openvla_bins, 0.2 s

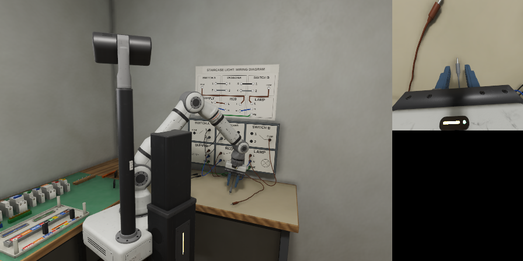R 199 297 1281, -17 96 24, -95 -22 20, 32. Base. Camera 556, 2 -99 -16

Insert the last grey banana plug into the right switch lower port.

128 133 131 127 128 128 73 128 128 128
